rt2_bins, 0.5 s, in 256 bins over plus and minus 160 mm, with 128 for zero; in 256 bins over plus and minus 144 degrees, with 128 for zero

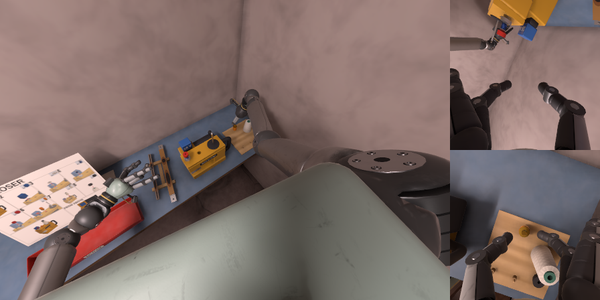R 710 -376 103, 28 19 -94, 58 -82 1, 42, tips 0 -31 145, 23 100 131, 0 29 146, -23 103 129. L 513 178 270, 61 -78 -8, 71 60 -37, 46, tips 0 32 145, 23 -103 129, 0 -31 147, -23 -100 131. Base. Camera 117 -28 842, 47 -22 -85, -41 -91 0

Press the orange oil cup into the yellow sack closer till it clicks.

0 128 128 128 128 128 128 169 128 128 128 128 128 128 128 128 128 128 128 128 127 116 133 144 109 107 163 128 128 128 128 128 128 128 128 128 128 128 128 128 128 128
